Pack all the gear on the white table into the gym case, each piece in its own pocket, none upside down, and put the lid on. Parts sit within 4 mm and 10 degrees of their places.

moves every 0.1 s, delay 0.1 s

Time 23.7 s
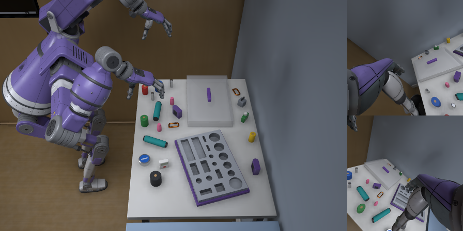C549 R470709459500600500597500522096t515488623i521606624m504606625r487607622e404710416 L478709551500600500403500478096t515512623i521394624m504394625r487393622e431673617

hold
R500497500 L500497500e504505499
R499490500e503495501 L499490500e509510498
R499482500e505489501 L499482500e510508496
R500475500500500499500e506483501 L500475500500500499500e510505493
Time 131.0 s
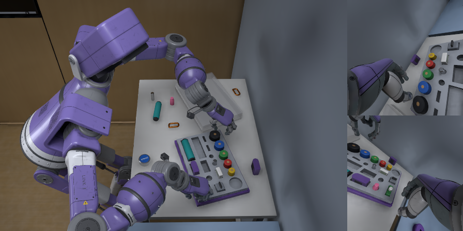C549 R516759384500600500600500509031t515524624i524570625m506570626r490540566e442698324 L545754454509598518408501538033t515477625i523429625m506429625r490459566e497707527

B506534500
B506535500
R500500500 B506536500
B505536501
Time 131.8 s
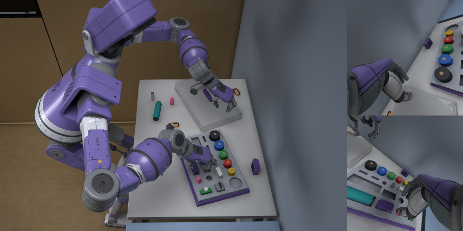C549 R521759415500600500600500510031t515524624i524570625m506570626r490540566e446698355 L550753486509598518407502538033t515477625i523429625m506429625r490459566e502707558

B505530500
B504528500
B504524500
B503520500
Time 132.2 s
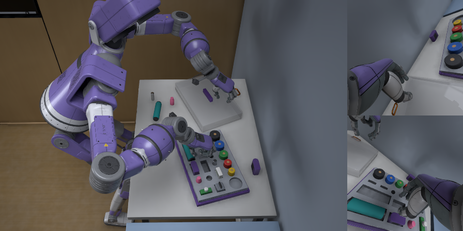C549 R523759429500600499600500510031t515524624i524570625m506570626r490540566e449698368 L552754499509598518407502538033t515477625i523429625m506429625r490459566e504707572

B503517500
B502512500
B501508500
hold
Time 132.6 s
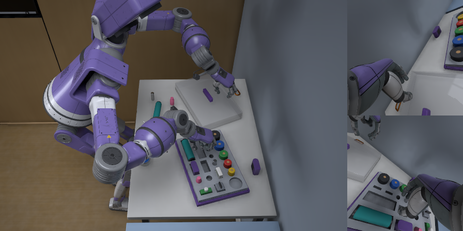C549 R524759435500600499600500510031t515524624i524570625m506570626r490540566e450698376 L553754506509598518407502538033t515477625i523429625m506429625r490459566e505707579

hold
hold
hold
hold
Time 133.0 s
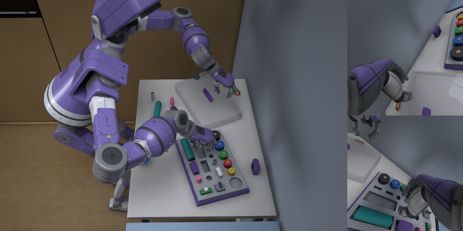C549 R524759435500600500600500510031t515524624i524570625m506570626r490540566e450698377 L553754506509598518407501538033t515477625i523429625m506429625r490459566e505707580

hold
Rt500496501i499506501m500496497
Rt500485502i497517502m499483486
Rt500473501i496528501m499476469
Rt500469498i495529498m500480459
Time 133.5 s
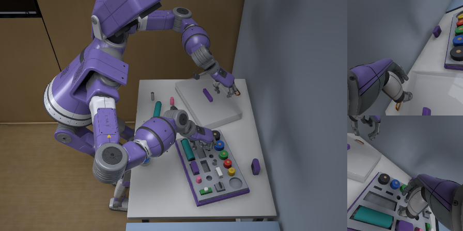C549 R524759435500600500600500510036t515519625i523576627m506565622r490540566e450698377 L553754506509598518407501538033t515477625i523429625m506429625r490459566e505707580

Rt500477497i494519496m501490468
Rm501497482
Rm501498493
Rm500499494
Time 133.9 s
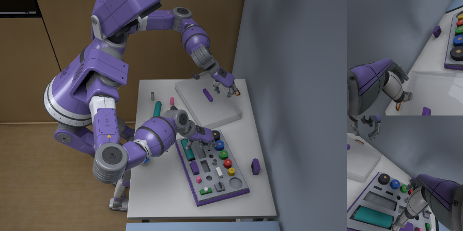C549 R524759435500600500600500510069t515489623i516602625m506544580r490540566e450698377 L553754506509598518407501538033t515477625i523429625m506429625r490459566e505707580

R501500501t500502501i499497501m500500496 L499500501
R504501508501499500500t500508501i499492500 L497500509499499500500
R508501516502499500500t500514501i500489500 L494500519499497500500
R514502527504499501500t500513501i500490498 L489500532498496501500
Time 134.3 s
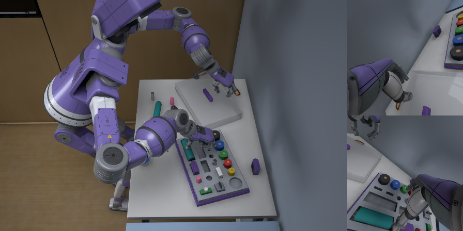C549 R524759437500600500599500510066t515490624i515599626m506544575r490540566e451699377 L552753507509598518407502537033t515477625i523429625m506429625r490459566e504707581

R519503536505498501500i500490490 L485500543497495501500
R522503541506497501500t500504499i501488482 L483500548497494501500e471496544
R523503543506497501500i501490484 L482500549497493501500e468493542
R523503544506497501500t500504494i500497493 L482499549497493501500
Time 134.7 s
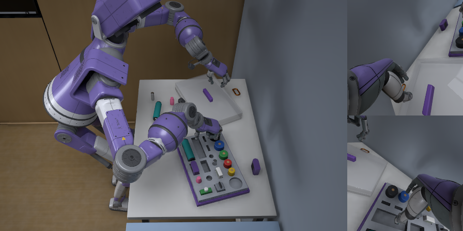C549 R532760452498600508599501513044t515504625i515582617m506544575r490540566e465708383 L546754525507599514405502530033t515477625i523429625m506429625r490459566e495707597

R522504544506498501500t501509487i501496498 L482500549497494502500
R523504545507498501500t501512483e533515528 L482500549497494502500
R523503544507497501500t501510486 L484500544497494501500
R524504545506497501500t499501499i500498499m500500499r500500499 L488500535498495501500
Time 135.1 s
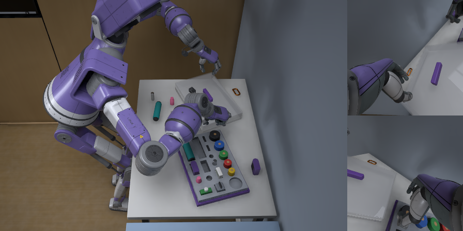C549 R542762471496598517599501517032t516513614i516576608m506544575r490540566e480716394 L538753546504599510402502521033t515477625i523429625m506429625r490459566e477704614

R523504544506497501500t499502501i500496499m500500497r500500498 L492500523499497501500
R524504544507497501500t500502498i500501500m500499500r499500500 L496499512
R524504544507498501500t500502497i500499500m500500501
R523504544507498501500t500503497i500498499m500500499r500501498e521506536
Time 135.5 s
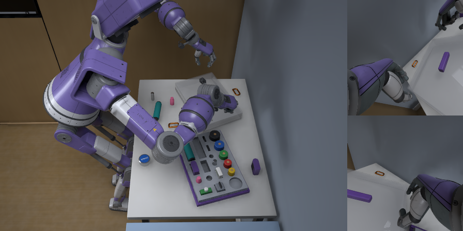C549 R552763491492596526598502522026t515517610i517572607m506543573r490540565e492722409 L534753557503600508401502515033t515477625i523429625m506429625r490459566e466701621

R523503545507497500500t500501499i499501500m500501501r500500501
R524503543506497500500i500502501
R524504544506498501500r500500502
R523504544507498501500
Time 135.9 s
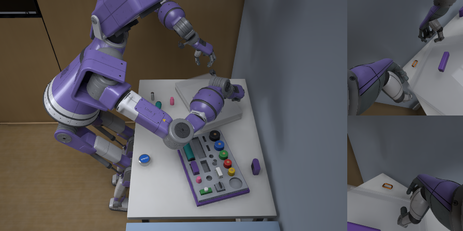C549 R563765511489593535596502526024t516519607i516574607m506544574r490540566e501724426 L534753557503600508401501515033t515477625i523429625m506429625r490459566e467701620

R523505543507498500500
R522508540506498500500
R520513536505498500500
R513518524503499500500
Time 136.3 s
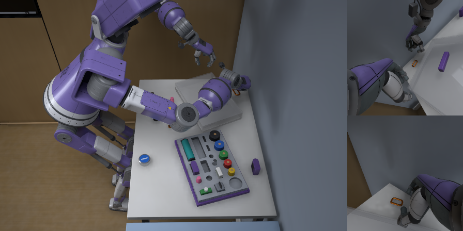C549 R573767531486589543595501530025t516519607i517575608m506544575r490540566e506725446 L534753557503600508401501515033t515477625i523429625m506429625r490459566e467701620

R506521511502500500500
R503523502 L500500500
R502522500e497505507
R501518500
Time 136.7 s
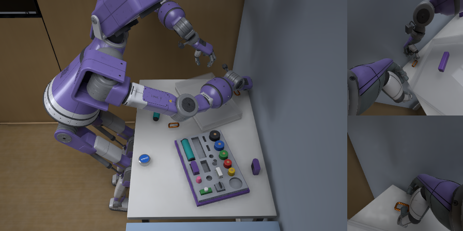C549 R576776538484587546595501531025t516519607i517575608m506544575r490540566e505727458 L534753557503600508401501516033t515477625i523429625m506429625r490459566e467701620

R500513500
R500509500
R500506500
R500503500
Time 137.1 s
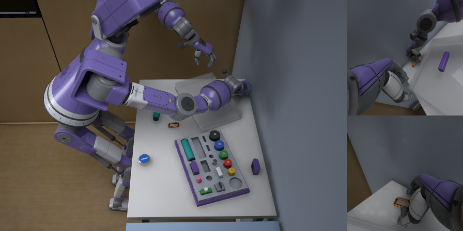C549 R576782538485587546595500531025t516519607i517575608m506544575r490540566e504728460 L534753557503600508401501516033t515477625i523429625m506429625r490459566e467701620

hold
hold
hold
R500502499
R500504499
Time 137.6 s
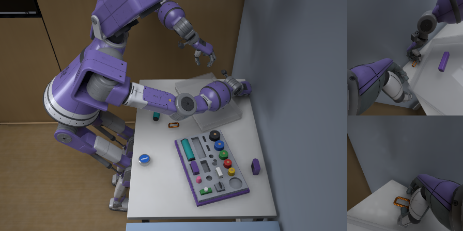C549 R576783538485587546595500531025t516519607i517575608m506544575r490540566e504728460 L534753557503600508401501516033t515477625i523429625m506429625r490459566e467701620

R500505499
R500505500
R500505500
R500505500
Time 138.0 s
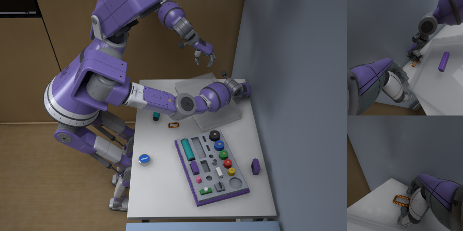C549 R576785538485587546595500531025t516519607i517575608m506544575r490540566e504729461 L534753557503600508401501516033t515477625i523429625m506429625r490459566e467701620

R500505500
R500505501
R500505500
R500500500
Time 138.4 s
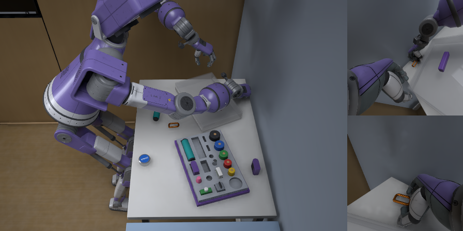C549 R576787538485587546595500531025t516519606i517574608m506544575r490540566e503729462 L534753557503600508401501516033t515477625i523429625m506429625r490459566e467701620

Rt500499500
hold
R500500499
hold
